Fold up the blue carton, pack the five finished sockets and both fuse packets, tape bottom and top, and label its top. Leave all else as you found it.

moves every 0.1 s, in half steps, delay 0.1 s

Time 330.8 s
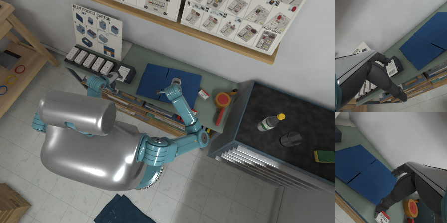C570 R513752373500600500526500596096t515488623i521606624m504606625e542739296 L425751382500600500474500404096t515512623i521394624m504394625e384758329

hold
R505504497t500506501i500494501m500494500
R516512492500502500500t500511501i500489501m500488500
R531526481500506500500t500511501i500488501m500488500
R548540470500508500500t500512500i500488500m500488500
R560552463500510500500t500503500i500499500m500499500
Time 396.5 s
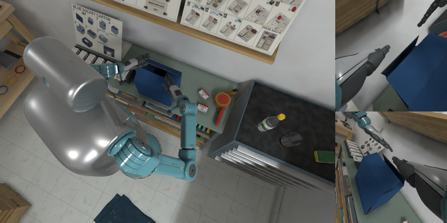C570 R506741360471592526484468593029t556604574i526643596m505654602e522716255 L458743404534592518439537430029t556396574i527357597m504347602e354715385

R499494448500542547500 L464480539483430489500e540544447
R499500446500542547500 L463480538483430489500e550544453
R499504448500542547500 L463480538483430489500e562540460
R498510449500542547500 L464480539483430489500e572536469
R497514447499542548500 L465480541481430490500e578530476
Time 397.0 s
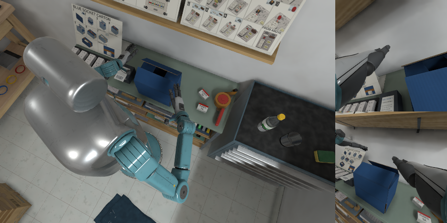C570 R505739347448574543533471590029t556604574i526643596m505654602e511716234 L449737414531592523495526403029t556396574i527357597m504347602e364725373

R495518448499542548500 L465480541481430490500e591528472
R495522448500542547500 L464480539483430489500e600522471
R494528446500542547500 L465482537484434491500
R494534446500542547500 L469480535484438491500e596504492
R492540447500542547500 L477484528487452493500e588500482
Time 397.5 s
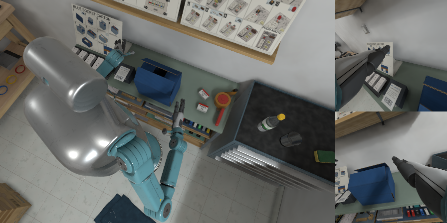C570 R504743334441549565572495569029t556604574i526643596m505654602e492713218 L439733425526593525554507416029t556396574i527357597m504347602e386731366

R492544447500540547500 L487492518491468496500e570498478
R493546449501538545500e434486479 L493496508497484499500e538500486
R494548455499536541500e437490488
R494540467498528530500e450496495
R493530479500518521500e464498501
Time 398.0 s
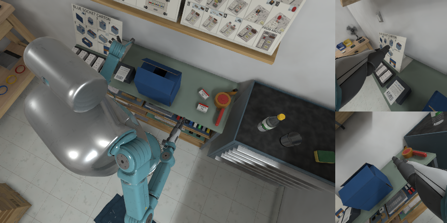C570 R503753322453526584587528540029t556604574i526643596m505654602e474709211 L436730429523594525574499433029t556396574i527357597m504347602e400731363

R497516490
R500506496
R502502499500500500500
R500500500
hold
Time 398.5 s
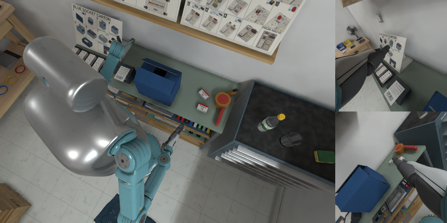C570 R502757319458521588587536533029t556604574i526643596m505654602e469709211 L436730429523594525574500433029t556396574i527357597m504347602e400731363

hold
Lt503502501i499501501
Lt518518511i498509510m500506506
Lt521547529i496521519m500519515
Lt500575544i496530522m500534520
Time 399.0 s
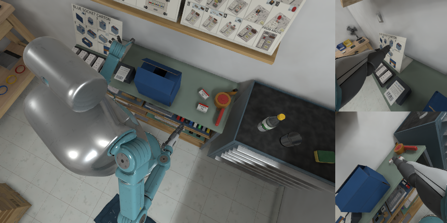C570 R502757319458522588587536533029t556604574i526643596m505654602e469709211 L436730429523594525574500433031t561400576i526359600m504348603e400731363

Lt458590540i496528517m500532516
Lt443573522i498517509m500527509
Lt457539506m500515503
Lt482520497i500503501
Lt490508498
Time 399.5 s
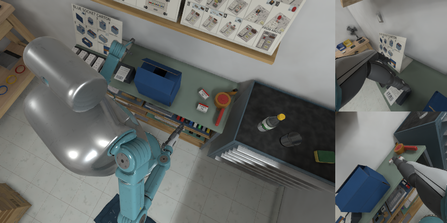C570 R502757319458522588587536533029t556604574i526643596m505654602e469709211 L436730429523594525574500433096t525504626i521393624m505391626e400731363

Lt493505498 B501498500
Lt495502499 B502494500
B504489499
B507482499
B510476498
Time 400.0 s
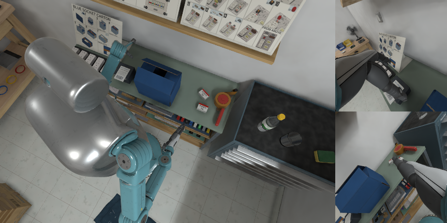C570 R504757318458522588587536533029t556604574i526643596m505654602e471709210 L438730428523594525574500433096t515512623i521394624m505393625e402731362

B512470498
B514465497
B516460497
B518455496
B519450496
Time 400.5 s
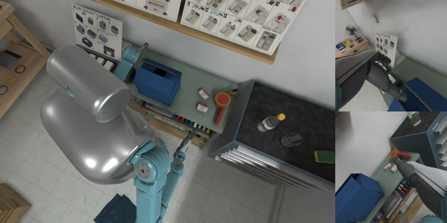C570 R521757310459522589588536532029t556604574i526643596m505654602e488709203 L456730421524594525573500432096t515512623i521394624m505393625e420731355

B521447496
B522443496
B523440495
B525437495
B526436495
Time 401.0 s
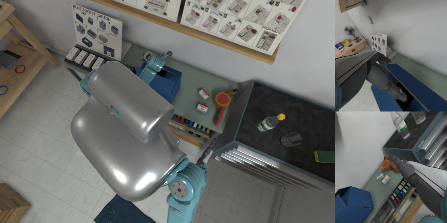C570 R551757296460522589588536530029t556604574i526643596m505654602e515709189 L487730408524594525572500431096t515512623i521394624m505393625e450731342

B526434495
B526433495
B526433495
B526433495
B526433495
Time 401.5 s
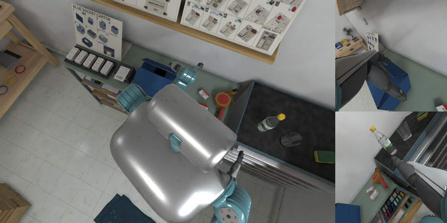C570 R587757278462522590589536529029t556604574i526643596m505654602e549709172 L525730391524594524571500429096t515512623i521394624m505393625e486731327

B526435495
B525437495
B524439495
B522442495
B521446495
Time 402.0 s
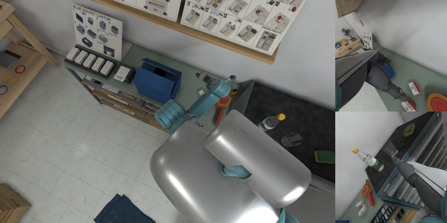C570 R621757260464522591589536527029t556604574i526643596m505654602e581709155 L562730374525594524569500428096t515512623i521394624m505393625e522731311

B520450496
B518454497
B516459497
B514464497
B513469497
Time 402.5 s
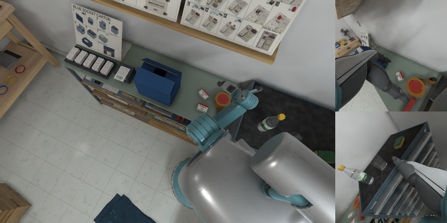C570 R647757246465521591590536526029t556604574i526643596m505654602e606709141 L590730361525594524568500427096t515512623i521394624m505393625e548731298

B510474498
B508480499
B505487499
B503493499
hold
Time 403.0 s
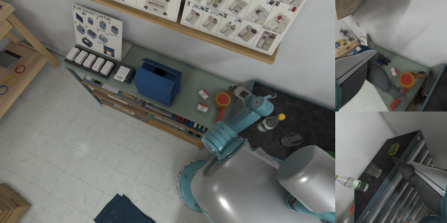C570 R660757239466521591590536525029t556604574i526643596m505654602e617709135 L603730354525594523568500427096t515512623i521394624m505393625e561731292

hold
hold
hold
hold
hold
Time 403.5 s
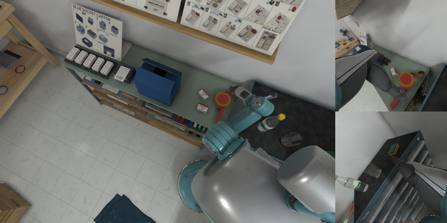C570 R660757239466522591590536525029t556604574i526643596m505654602e618709135 L603730354525594523568500426096t515512623i521394624m505393625e562731292

hold
hold
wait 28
L496514497500498500500t500493501i500506501m500503500
L493532495500494500500t500487501i500512501m500508500
L486560491500488500500t500484501i500515501m500512500
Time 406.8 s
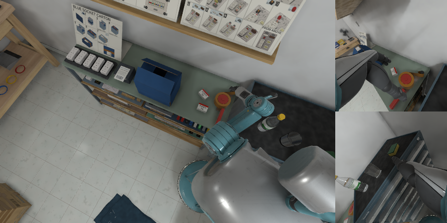C570 R660757239466522591590536525029t556604574i526643596m505654602e618709135 L603731354525594523568500427096t515511623i521396624m505394625e561731291

L483584489500482500500t500486500i500513500m500512500
L479604486500478500500t500489500i500512500m500512500e465506451
L477612483500476500500i500505500m500512500e454504473
L474616482500476500500t500495500i500502500m499501500e460502481
L474616485500476500500t500487500i500507500m500501500e478500476
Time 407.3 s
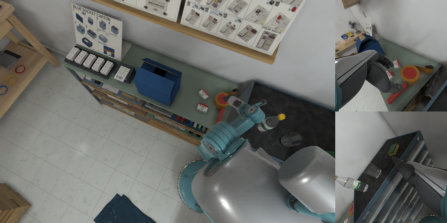C570 R660757239466522591590536525029t556604574i526643596m505654602e618709135 L598753351521594527579500439061t515490624i521416625m505412625e553733281

L478608484500478500500t500499500i500502500m500504500e490500476
L481596485500480500500t500495500i500504500m500505500e487500498
L484570488500484500500t500506500i500498500m500504500e487500509
L488546495500490500500e490500515
L495522498e494500510
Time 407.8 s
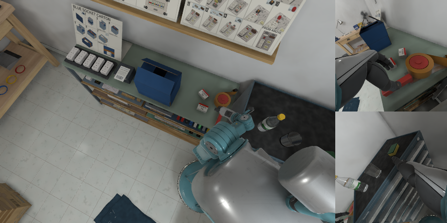C570 R660757239466522591590536525029t556604574i526643596m505654602e618709134 L593779348515594531589500455051t515484624i521420625m504417625e549733279

hold
hold
hold
hold
L502520499500498500500t500495500i500505500m500505500e497500511
L502544499e495500525
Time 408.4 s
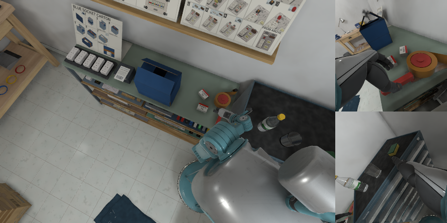C570 R660757239466522591590536525029t556604574i526643596m505654602e618709135 L592782347515594531590500456056t515489624i521418625m504417625e548733280

L501564502500498500500t500495500i500505500m500505500e495498537
L499572503t500496500i500505500m500505500e503498530
L498562501499498498500t500496500i500505500m500505500e509498518
L501542497t500496500i500505500m500505500e510500506
L502520499t500496500i500505500m500505500
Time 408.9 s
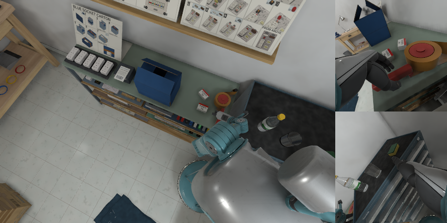C570 R660757239466522591590536525029t556604574i526643596m505654602e618709135 L592797348514594531591500458041t515482624i521426625m504425625e548733286

Lt500496500i500505500m500505500
Lt500496500i500505500m500505500
Lt500496500i500505500m500505500
Lt500496500i500505500m500505500
Lt500496500i500505500m500505500
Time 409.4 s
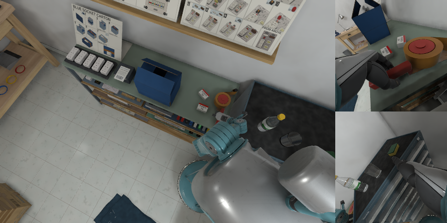C570 R660757239466522591590536525029t556604574i526643596m505654602e618709135 L592800348515594531591500458028t516476624i521434625m504433625e549733287

Lt499495500i499500500m500506500
Lt499495500i500499500m500506500
Lt500495500m500501500
Lt501491498i500507498m500504498
Lt502482494i499514496m500507496
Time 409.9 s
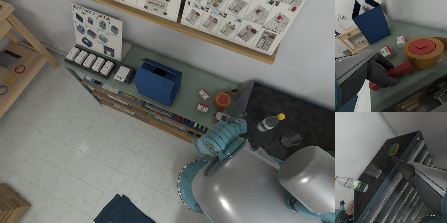C570 R660757239466522591590536525029t556604574i526643596m505654602e618709135 L592800348515594531591500458020t515472625i521436626m504438626e549733287

Lt503475490i499518494m500510495
Li499516494
Lt502475491m500511496
Li500516494
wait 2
L495492491
L491486480
L482486462
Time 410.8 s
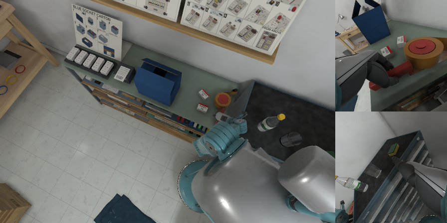C570 R660757239466522591590536525029t556604574i526643596m505654602e618709135 L592799347515594531591500458016t515471624i522439625m504439626e548733286

L475490445
L470494435
L469498433
L470500435e463492461
L470498435e464490463
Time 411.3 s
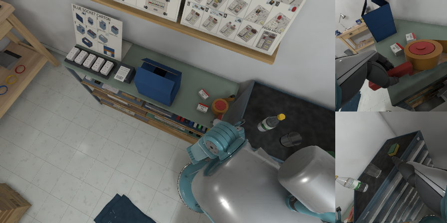C570 R660757239466522591590536525029t556604574i526643596m505654602e618709135 L586797333515594531591499458016t516470624i522439625m503439626e540732276

L471492438e467490463
L476482447e470490466
L488454473503500501500e475492479
L500426500504500500500e485494492
L510408524508500498500e494498506
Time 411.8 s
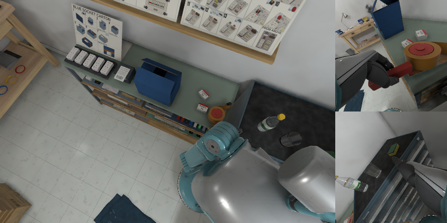C570 R660757239466522591590536525029t556604574i526643596m505654602e618709135 L579793320515594531591499458016t516470624i522439625m503440626e531730268

L517402536512500496500e503502514
L520404546515500494500e510506522
L524410553519500492500e513508529
L528418560524500490500e516508534
L530422565527500490500e521508539
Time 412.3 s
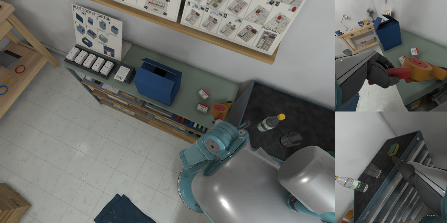C570 R660757239466522591590536525029t556604574i526643596m505654602e618709135 L584769330519590540591499458016t516470624i522438625m503441625e531730272

L534432572520500491500e533510546
L537440578510500497500t500474490i498518493m501507497e549510558
L538450584488500507500e575508576
L538456584470500516500e601500578
L532466569467500515500e607494552
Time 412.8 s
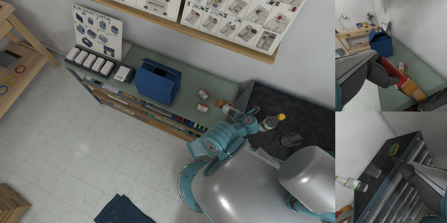C570 R660757239466522591590536525029t556604574i526643596m505654602e618709135 L593752349522585548591500458016t515470624i521438625m504441625e543733286

L525474548476500510500e591492522
L512486523488502507500e552494504
Le518498500
hold
hold
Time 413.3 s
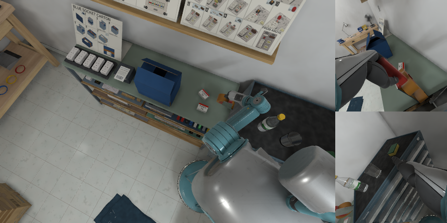C570 R660757239466522591590536525029t556604574i526643596m505654602e618709135 L598747359514594530591500458016t514470624i520438625m504440625e561731293

hold
L504496507498500501500t503472489i500519492m501510496
L507494517493498504500i500520492e532492510
L514490531486498508500i499520492e558484515
L519490540481500510500e570476524
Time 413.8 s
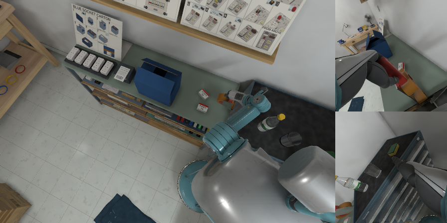C570 R660757239466522591590536525029t556604574i526643596m505654602e618709134 L598747361513595528591500458016t514470624i522439625m504439625e564731294

L522492545478500510500e569470536
L521494543478500510500e565466540
L520490542480500509500e558464541
L517482536484502508500e552462538
L512466523489502506500t504471489e547468520
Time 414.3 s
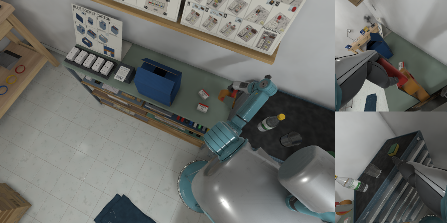C570 R660757239466522591590536525029t556604574i526643596m505654602e618709135 L603746371504600509591500458016t514470624i521439625m504439625e581723302

L506452511495500503500e544472506
L501454502e535480497
L500464500e523486497
L500480500e512492498
L500490500
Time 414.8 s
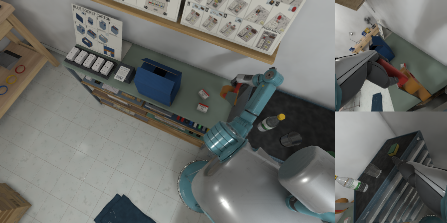C570 R660757239466522591590536525029t556604574i526643596m505654602e618709135 L605737374502600503591500458016t514470624i521439625m504439626e591716305

hold
hold
Lt505471489m500511495 B499500500
B490499500
B476498500
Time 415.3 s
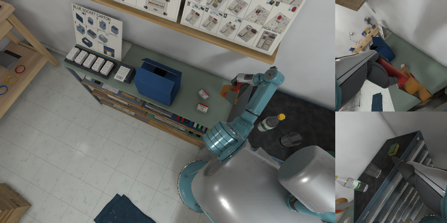C570 R660757239466522591590536525029t556604574i526643596m505654602e618709135 L605736374502600503591500458016t514470624i521439625m504439626e591716304

L495494496500500500500 B464497500
B463497499
B473498499
B489499500
hold
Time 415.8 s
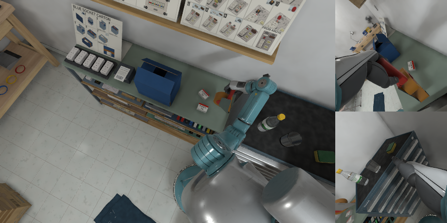C570 R648757227466521592590536525029t556604574i526643596m505654602e606709123 L593735362502600504591500458016t515470624i521439625m504440625e580716293

hold
hold
hold
hold
hold
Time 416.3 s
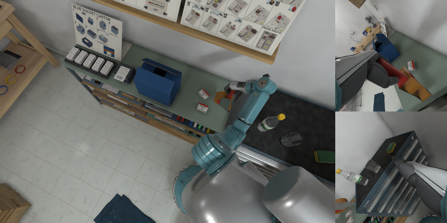C570 R649757228466521592590536525029t556604574i526643596m505654602e607709123 L593736363502600503591500458016t515470624i521439625m504439625e580716293

L496490502502506499500
L487478498504516500500
L478464496508528498500e462524497
L473454496512538496500e447530503
L473448496513544495500e443530503
